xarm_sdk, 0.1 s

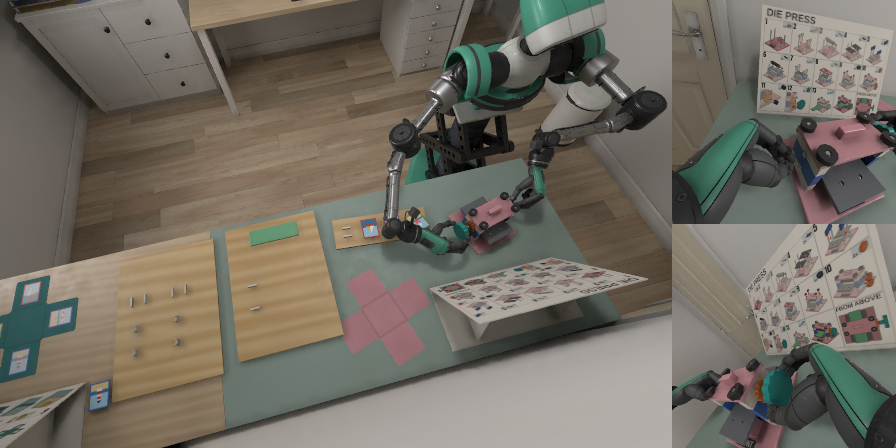R 569 -386 77, -25 93 -26, 97 26 0, 49, tips 16 13 124, 23 77 125, 7 78 125, -10 43 56, -22 42 51. L 513 -171 66, 16 -67 -72, -97 -24 1, 0, tips 15 -41 124, 24 -50 125, 7 -50 125, -10 -41 60, -21 -40 55. Base. Camera 891 -833 1021, -43 7 -90, 23 97 -4
right.set_servo_cartesian([569.0, -386.3, 76.6, 178.9, -74.9, 106.1])
right.set_gripper_position(437)
right.move_thumb(15.8, 13.1, 124.2)
right.move_index(23.4, 77.2, 125.1)
right.move_middle(6.8, 77.5, 125.0)
right.move_ring(-10.3, 42.9, 55.6)
right.move_little(-21.9, 41.7, 50.6)
left.set_servo_cartesian([512.6, -171.0, 65.9, 179.3, -43.9, -75.5])
left.set_gripper_position(0)
left.move_thumb(15.4, -41.2, 124.2)
left.move_index(24.3, -50.1, 125.0)
left.move_middle(6.6, -49.8, 125.0)
left.move_ring(-9.9, -41.1, 60.4)
left.move_little(-21.2, -40.1, 54.6)
base.move(0.0, 0.0, 0.0)

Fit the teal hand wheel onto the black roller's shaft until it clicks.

right.set_servo_cartesian([568.8, -384.5, 76.9, 179.0, -75.1, 106.0])
right.set_gripper_position(309)
right.move_thumb(18.1, 40.4, 118.5)
right.move_index(21.8, 63.5, 122.4)
right.move_middle(6.1, 64.9, 121.4)
right.move_ring(-10.6, 42.4, 56.1)
right.move_little(-21.2, 40.9, 51.4)
left.set_servo_cartesian([512.6, -170.9, 65.8, 179.2, -44.0, -75.4])
left.move_thumb(15.4, -44.4, 123.1)
left.move_index(23.6, -48.2, 124.3)
left.move_middle(6.4, -48.0, 124.2)
left.move_ring(-10.1, -41.4, 59.9)
left.move_little(-20.5, -39.6, 54.9)
base.move(0.0, -0.1, 0.0)
